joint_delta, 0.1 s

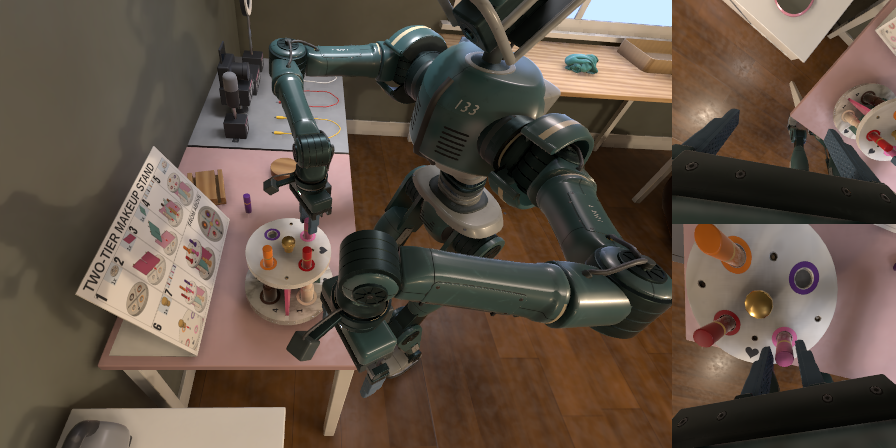R joints 93 17 -98 98 -89 83 77, 419 -9 203, 1 -1 -100, 7 -100 1, 30. L joints 107 53 -99 82 -81 97 -151, 514 339 324, 0 0 -100, 0 -100 0, 110. Torso joints 442. Base. Camera 664 507 836, -35 -57 -74, -89 45 8

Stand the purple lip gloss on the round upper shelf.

R510501509502511510500500 L500500500500500500500500 B500500500
